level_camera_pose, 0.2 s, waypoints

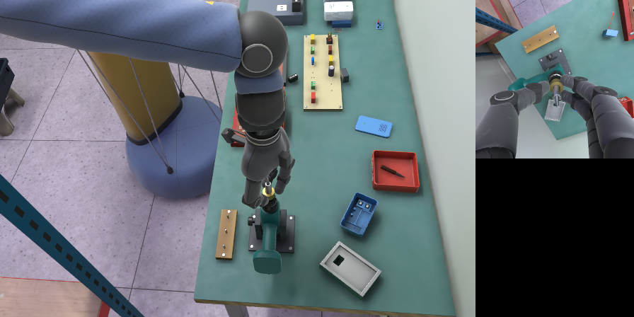R -14 729 449, 0 100 0, 56 0 83, 17, tips 0 -20 177, 15 19 179, -15 20 178. Base. Camera 1712, -8 80 59, 99 10 0
R496682362500600500556500583017t500500500i500500500m500500500 B500500500

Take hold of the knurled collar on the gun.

R496682362500600500578500563015t500499500i500501499m500496500
